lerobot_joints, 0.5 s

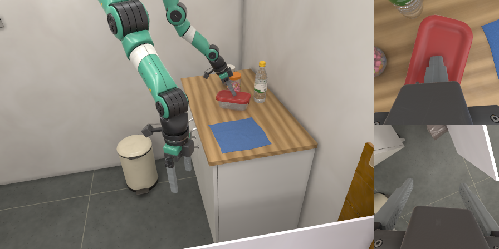R joints 31 48 7 0 -55 -31, 360 -418 198, 0 0 -100, 0 -100 0, 80. L joints 20 6 42 -2 -22 3, 294 312 78, 39 16 -91, 38 -93 0, 0. Torso joints 590. Base. Camera 654 -913 771, -38 73 -56, 91 42 -8
{"right_j1.pos": 31.4, "right_j2.pos": 48.1, "right_j3.pos": 7.0, "right_j4.pos": 0.0, "right_j5.pos": -55.1, "right_j6.pos": -31.4, "right_grip.pos": 100, "left_j1.pos": 20.3, "left_j2.pos": 5.6, "left_j3.pos": 41.6, "left_j4.pos": -2.0, "left_j5.pos": -22.2, "left_j6.pos": 3.4, "left_grip.pos": 0, "t1.pos": 590.1, "forward.pos": 0.0, "left.pos": 0.0, "turn_left.pos": 0.0}

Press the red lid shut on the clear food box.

{"right_j1.pos": 31.4, "right_j2.pos": 48.9, "right_j3.pos": 5.4, "right_j4.pos": 0.0, "right_j5.pos": -54.3, "right_j6.pos": -31.4, "right_grip.pos": 100, "left_j1.pos": 20.0, "left_j2.pos": 5.3, "left_j3.pos": 42.2, "left_j4.pos": -2.2, "left_j5.pos": -22.3, "left_j6.pos": 3.8, "left_grip.pos": 19, "t1.pos": 589.0, "forward.pos": 0.0, "left.pos": 0.1, "turn_left.pos": 0.0}
